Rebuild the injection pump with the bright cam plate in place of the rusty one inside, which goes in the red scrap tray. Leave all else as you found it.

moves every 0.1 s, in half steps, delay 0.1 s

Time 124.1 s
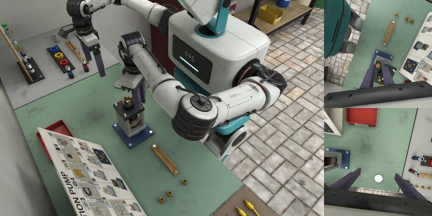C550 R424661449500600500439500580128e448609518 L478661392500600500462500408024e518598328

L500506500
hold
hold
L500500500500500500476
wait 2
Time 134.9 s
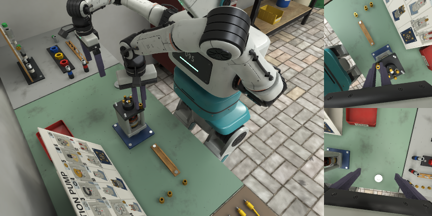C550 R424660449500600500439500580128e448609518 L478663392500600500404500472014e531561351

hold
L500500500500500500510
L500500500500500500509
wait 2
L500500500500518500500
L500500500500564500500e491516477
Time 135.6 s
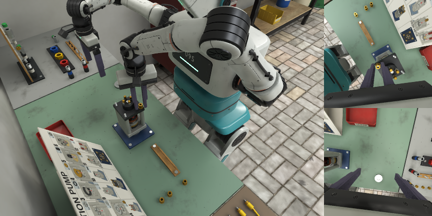C550 R424661449500600500439500580128e448609518 L478663392500600500404500471023e531561351

L500500498500600500500
L500500500500614500500e483534459
L500500500500616500500
L500500500500616500500e484536466
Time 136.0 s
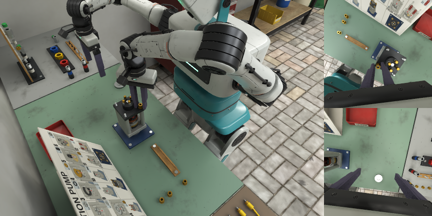C550 R424661448500600500439500580128e448609518 L478663392500600500406500534023e529567344

L500500500500616500500
L500500500500616500500e485534474
L500500500500614500500
L500500500500614500500
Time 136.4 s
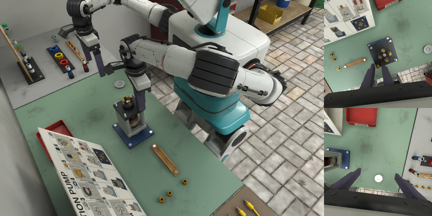C550 R424660448500600500439500580128e448609518 L478663392500600500466500594023e525575337

L500502500498616500500e488534482
L500502500498616500500
L500500500500616500500e490530487
L500500500500616500500
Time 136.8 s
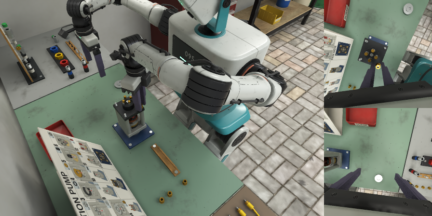C550 R424661449500600500439500580128e448609518 L478663392500600500550500587023e522583333

L500500500500616500500e491528489
L500500500500616500500
L500500498500616500500
L500500500500616500500e493526493
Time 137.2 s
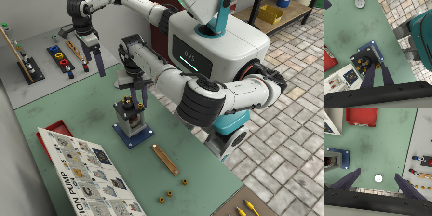C550 R424661449500600500439500580128e448609518 L478663392500600500598500518023e520589330

L500500500500616500500
L500500502500616500500e493524495
L500502500500616500500
L500500500500616500500e495522495
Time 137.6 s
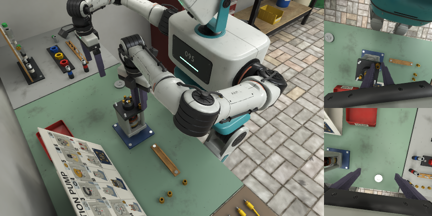C550 R424660449500600500439500580128e448609518 L478663392500600500577500436023e519595329

L500500500500616502500
L500500500500616500500e496518497
L500500500500598500500
L500500500500554500500
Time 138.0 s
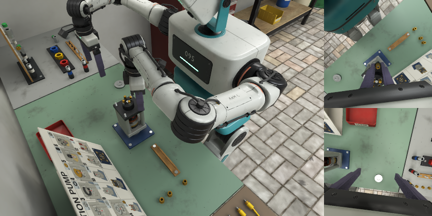C550 R424661449500600500439500580128e448609518 L478663392500600500500500400023e517600328

hold
hold
L500500500500500500477
hold
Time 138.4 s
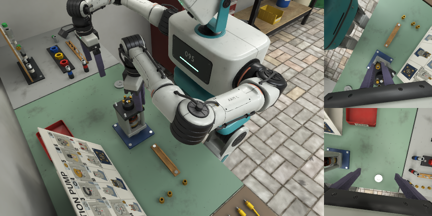C550 R424661449500600500439500580128e448609518 L478663392500600500476500403023e517601328

hold
hold
L500500500500496500500
L500500500500460500500
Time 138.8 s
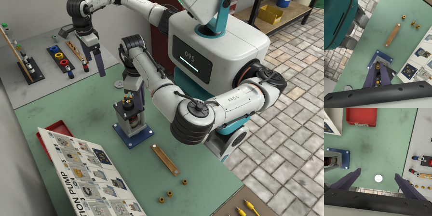C550 R424661449500600500439500580128e448609518 L478663392500600500476500403014e517602328

L500500500500414500500e504484501
L500500500500390500500
L500500500500384500500e508474501
L500500498500384500500
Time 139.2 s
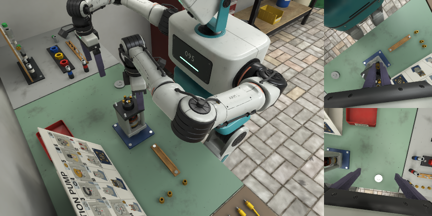C550 R424660449500600500439500580128e448608518 L478663392500600500529500404014e518599328

L500500498500384500500e507474505
L500500498500384500500
L500500498500384500500e507472507
L500500498500384500500
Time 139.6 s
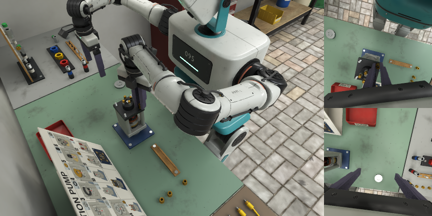C550 R424661449500600500439500580128e448609518 L478663393500600500592500460014e519593329

L500500498500384500500e509470509
L500500498500384500500
L500500498500384500500e511468511
L500500498500384500500
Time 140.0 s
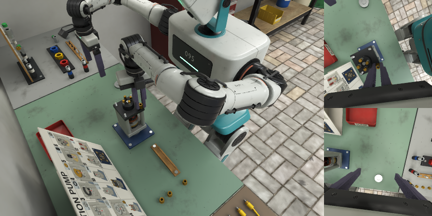C550 R424661449500600500439500580128e448609518 L478663393500600500589500545014e521587331

L500500498500384500500e510468513
L500500498500384500500
L502500498500384500500e514464520
L502500498500384500500
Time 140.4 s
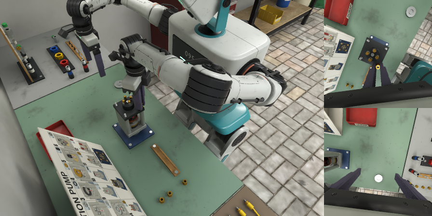C550 R424660449500600500439500580128e448608518 L478663392500600500523500597014e523580334

L502500500500384500500e515462524
L502500500500384500500
L502500500500384500500e516462530
L502500500500384500500
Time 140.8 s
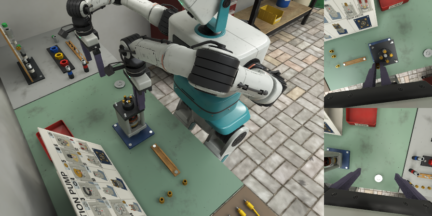C550 R424660449500600500439500580128e448609518 L478663392500600500440500580014e526572339

L502500500500384500500e517462537
L500500500500384500500
L500500500500388500500e517464543
L500500500500424500500
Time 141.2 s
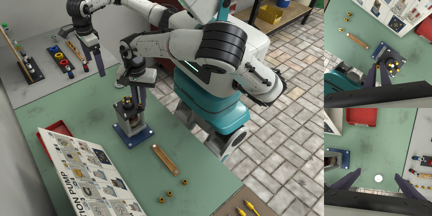C550 R424660449500600500439500580128e448609518 L478663392500600500400500506014e530565347

L500500500500468500500
hold
hold
L500500500500502500510
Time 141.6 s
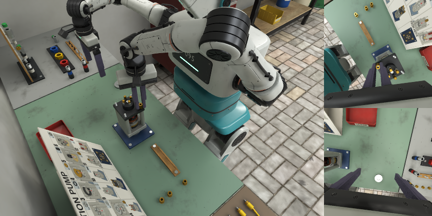C550 R424661449500600500439500580128e448609518 L478663392500600500404500471014e531561351

L500500500500502500509
L500500500500500500500
hold
hold
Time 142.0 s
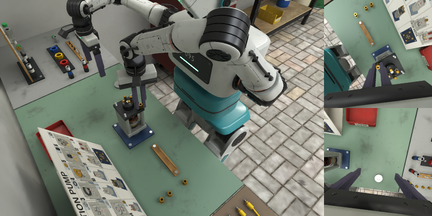C550 R424661449500600500439500580128e448609518 L478663392500600500404500471021e531561351

hold
L500500500500504500500
L500500500500540500500
L500500500500584500500e488524466
L500500500500610500500
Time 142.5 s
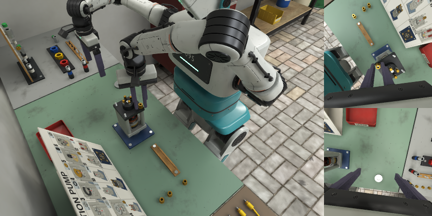C550 R424661449500600500439500580128e448609518 L478663392500600500401500483023e531563349

L500500500500616500500e485536462
L500500500500616500500
L500500500500616500500e484536470
L500500500500616500500
